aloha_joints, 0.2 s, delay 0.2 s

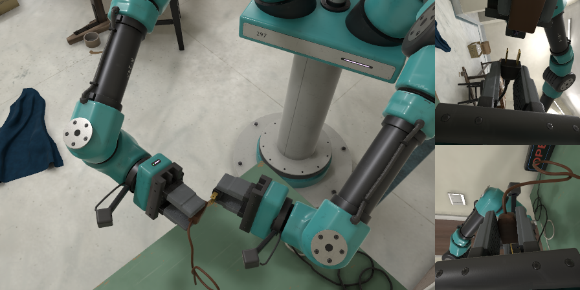R joints 0 67 48 75 68 -43, 833 -32 956, 23 97 -5, 29 -12 -95, 24. L joints -1 68 56 75 81 128, 754 -7 926, -3 -100 5, -32 6 95, 21. Camera 1079 133 1546, -53 -25 -81, -43 90 0
[-0.018, 1.189, 0.986, 1.316, 1.410, 2.237, 0.22, 0.001, 1.170, 0.842, 1.301, 1.191, -0.743, 0.26]

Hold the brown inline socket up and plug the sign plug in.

[-0.020, 1.195, 0.986, 1.361, 1.397, 2.256, 0.00, 0.009, 1.161, 0.873, 1.367, 1.180, -0.750, 0.00]
